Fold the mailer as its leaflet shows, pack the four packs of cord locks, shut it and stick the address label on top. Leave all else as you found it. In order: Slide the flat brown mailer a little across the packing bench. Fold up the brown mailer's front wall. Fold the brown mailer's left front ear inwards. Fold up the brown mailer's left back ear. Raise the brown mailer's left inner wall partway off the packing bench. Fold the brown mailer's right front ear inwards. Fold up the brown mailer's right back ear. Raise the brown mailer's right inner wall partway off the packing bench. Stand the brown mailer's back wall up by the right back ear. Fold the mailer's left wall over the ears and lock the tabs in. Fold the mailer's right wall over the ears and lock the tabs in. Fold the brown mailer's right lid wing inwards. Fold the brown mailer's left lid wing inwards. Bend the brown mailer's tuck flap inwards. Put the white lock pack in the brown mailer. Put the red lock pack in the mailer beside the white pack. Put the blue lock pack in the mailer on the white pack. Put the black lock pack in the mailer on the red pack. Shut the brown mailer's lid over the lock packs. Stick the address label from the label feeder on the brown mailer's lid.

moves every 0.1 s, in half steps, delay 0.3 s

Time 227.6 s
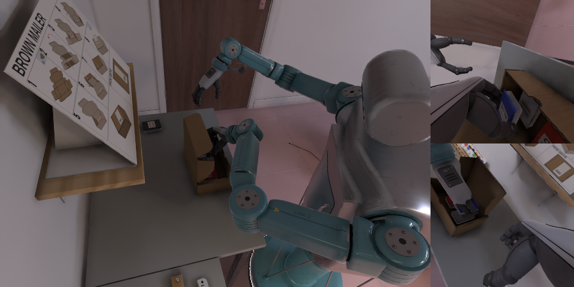C547 R510664465504600503417505445074t515503624i521592625m504592625e592642479 L509686415443580482530500405049t515486625i521423626m504422625e536642329

hold
hold
hold
Lt501495500i500503500m500502500
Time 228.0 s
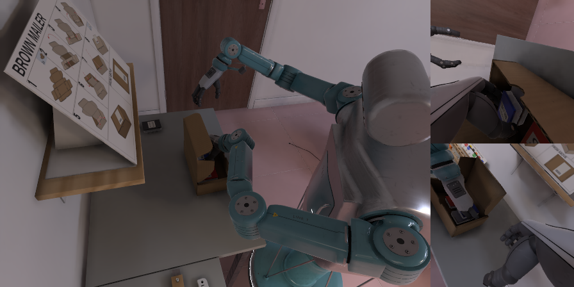C547 R510664465504600503417505445074t515503624i521592625m504592625e592642479 L505694414443580482530500405049t515486625i521423626m504422625e536646327

Lt499500500i500501500m500501500
Lt500501500i500499500m500499500
Lt500501500i500498500m500498500
Lt500501500i500497500m500497500
Lt500502500i500497500m500497500
Lt500504500i500494500m500496500
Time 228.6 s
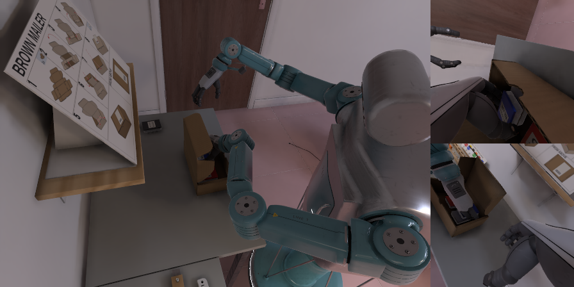C547 R510664465504600503417505445074t515503624i521592625m504592625e592642479 L505694414443580482530500405052t515488625i521422626m504421626e536646327

Lt500503500
hold
hold
Lm501499500
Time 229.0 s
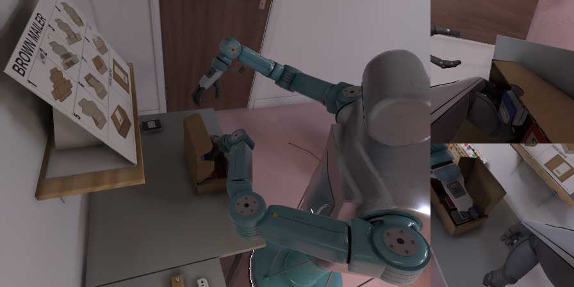C547 R510664465504600503417505445074t515503624i521592625m504592625e592642479 L505694414443580482530500405059t515490625i521417626m504417625e536646327

hold
Lm501498500
hold
R497500503 L501486502
R493498511500498500500 L503462503e493474503
R493498511500496500500 L522440507
R498498505 L550430513m499501500
L563440498t500501500m499500500
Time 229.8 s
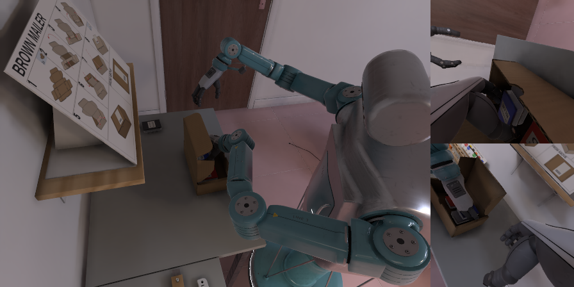C547 R509664465504600503417505445074t515503624i521592625m504592625e591641479 L505693414443580482530500405062t515491625i521415626m505415625e536645327

L556460460
L544482424t500502500i500498500m500499500
L541494404499498498500e473504427
L541500397499498496500t500502500i500498500m500498500e477504421
